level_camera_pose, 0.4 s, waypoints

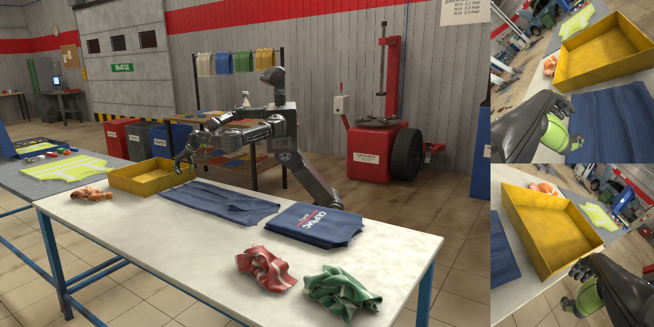R -327 593 2186, -1 100 -3, -98 -1 19, 42, tips 15 19 124, 21 76 125, 5 76 125, -12 77 121, -28 79 109. L -361 587 1863, 2 100 4, 96 -1 -28, 43, tips 15 -19 124, 21 -76 125, 4 -76 125, -12 -77 122, -27 -79 110. Base. Camera 729, -2 29 96, 100 6 0
R418648796499600497402499519042t500500500i500500500m500500500r500500500l500500500 L410647716502600504596499472043t500500500i500500500m500500500r500500500l500500500 B500500500

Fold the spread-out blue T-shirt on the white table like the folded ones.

R417654771497600494403499526044t500499500 L393654718505600507589499454044t500501500
